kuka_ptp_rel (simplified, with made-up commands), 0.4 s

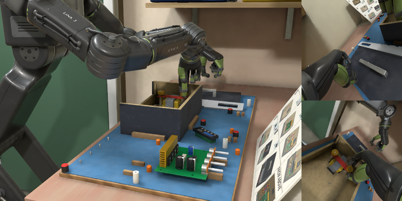R joints 57 21 -63 82 83 -70 -46, 477 0 92, 0 -1 -100, -6 100 -1, 25, tips 15 27 125, 24 67 126, 6 67 126, -10 40 64, -21 39 58. L joints 34 37 -26 82 66 -59 -29, 582 240 86, 13 -12 -98, -75 63 -17, 11, tips 18 -28 106, 18 -66 108, 6 -43 74, -10 -40 66, -22 -39 60. Torso joints 444. Base. Camera 500 -1087 390, -12 95 -29, 99 12 -1

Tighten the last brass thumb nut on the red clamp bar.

R: PTP_REL {A1 5.45, A2 -9.23, A3 -1.49, A4 -18.09, A5 9.11, A6 -16.56, A7 -32.93}
R: GRIP(3.1)
R: SET_thumb({thumb_x -0.4, thumb_y 0.8, thumb_z 0.1})
R: SET_index({index_x -0.2, index_y -3.0, index_z 0.2})
R: SET_middle({middle_x 0.0, middle_y -3.9, middle_z -0.2})
L: PTP_REL {A1 -0.06, A2 0.04, A3 0.00, A4 0.20, A5 -0.08, A6 -0.02, A7 0.15}
L: GRIP(11.4)
